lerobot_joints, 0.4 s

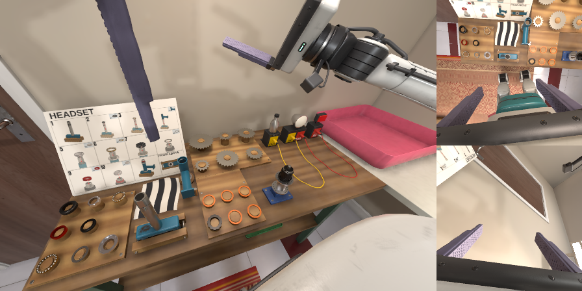R joints 73 94 -53 123 19 11 -32, 484 -250 496, 70 65 30, -52 17 84, 128. L joints 151 16 -101 90 -32 99 -108, 304 34 385, 0 0 -100, 0 -100 0, 128. Torso joints 306. Base. Camera 146 -39 474, 68 -35 -64, -46 -89 0
{"right_j1.pos": 73.0, "right_j2.pos": 93.6, "right_j3.pos": -52.8, "right_j4.pos": 122.9, "right_j5.pos": 19.2, "right_j6.pos": 11.4, "right_j7.pos": -32.4, "right_grip.pos": 100, "left_j1.pos": 150.7, "left_j2.pos": 16.5, "left_j3.pos": -101.1, "left_j4.pos": 89.7, "left_j5.pos": -32.3, "left_j6.pos": 98.6, "left_j7.pos": -108.0, "left_grip.pos": 100, "t1.pos": 306.4, "forward.pos": 0.0, "left.pos": 0.0, "turn_left.pos": 0.0}

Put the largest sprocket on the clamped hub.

{"right_j1.pos": 91.3, "right_j2.pos": 85.5, "right_j3.pos": -73.3, "right_j4.pos": 126.4, "right_j5.pos": 29.5, "right_j6.pos": -5.8, "right_j7.pos": -10.5, "right_grip.pos": 100, "left_j1.pos": 150.5, "left_j2.pos": 16.7, "left_j3.pos": -101.3, "left_j4.pos": 90.2, "left_j5.pos": -32.4, "left_j6.pos": 98.2, "left_j7.pos": -108.0, "left_grip.pos": 100, "t1.pos": 309.2, "forward.pos": -0.2, "left.pos": 0.0, "turn_left.pos": 0.0}
